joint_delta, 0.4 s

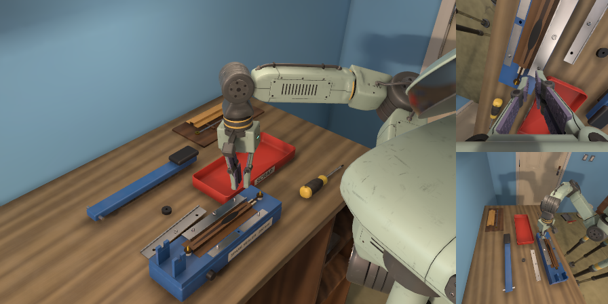R joints 55 113 -75 116 120 -98 116, 602 47 120, -9 -6 -99, 77 63 -11, 12. Torso joints 605. Base. Camera -90 548 793, 68 -45 -57, -53 -85 4

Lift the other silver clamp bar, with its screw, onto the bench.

R524479493520500510714500 T499 B500500500
